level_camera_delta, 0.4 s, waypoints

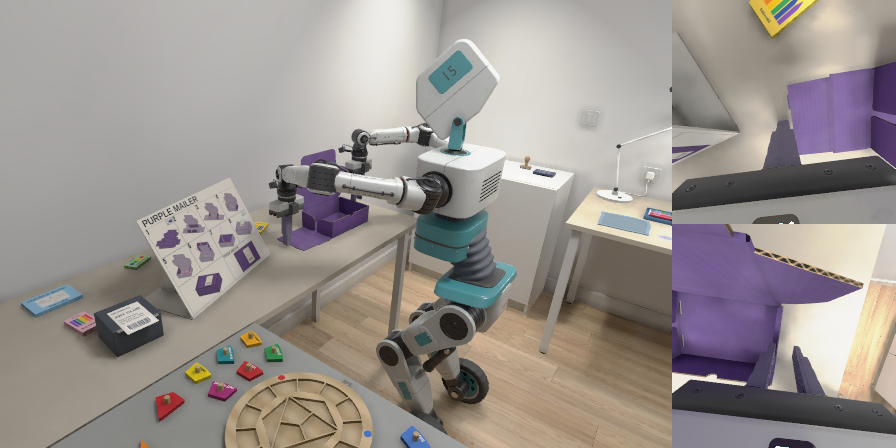R 113 649 1771, -1 100 -1, 63 1 77, 32. L -152 711 1446, 0 100 0, 63 0 77, 0. Base. Camera 734, 2 40 92, 100 -4 0

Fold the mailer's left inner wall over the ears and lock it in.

R500511500501500499501 L506514509499501500500 B500500500
